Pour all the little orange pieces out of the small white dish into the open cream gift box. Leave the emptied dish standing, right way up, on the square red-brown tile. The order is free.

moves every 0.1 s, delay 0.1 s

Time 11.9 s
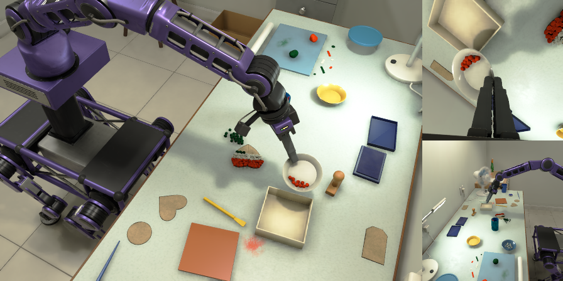C551 R549680380541590487477524594002e445598423

R494509487
R497504495
hold
R500500500
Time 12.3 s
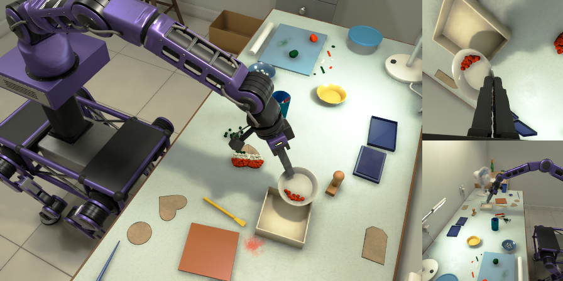C551 R547683375542590487479523595002e444600419

hold
hold
R500499500502501499500
R500498499504501498500
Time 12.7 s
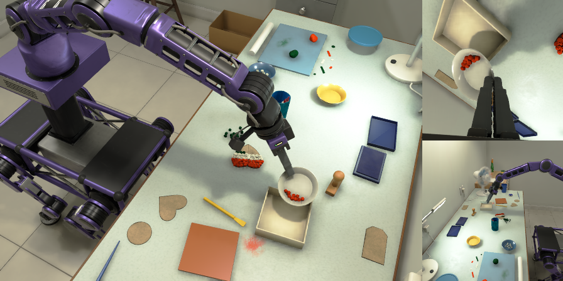C551 R547683375542590488479523595002e444600419

R500497498507501496500
R501496498509502494500
R501497498512503492500
R501499499514503490500
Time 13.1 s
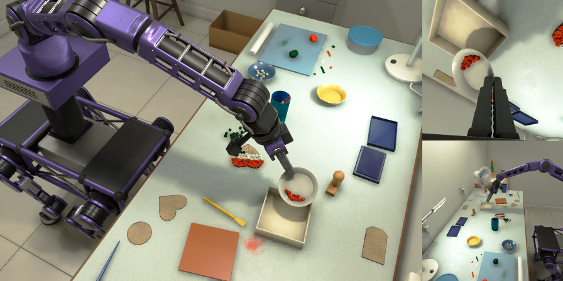C551 R547682375547588497483513598002e441602415

R500501498515503490500
R501501498515503490500
R501501497515504489500
R500501496514504489500
